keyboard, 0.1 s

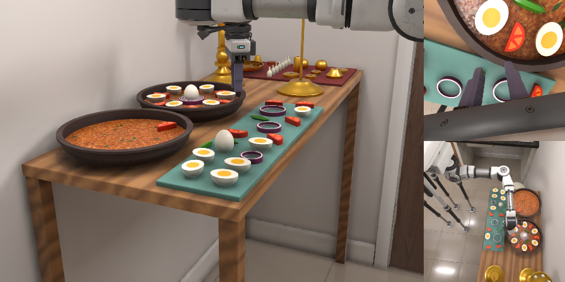R 59 316 1271, -1 100 0, -12 0 99, 31. Base. Camera 411, -1 35 94, 100 2 0

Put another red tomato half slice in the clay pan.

> d17 f1 w14 e3
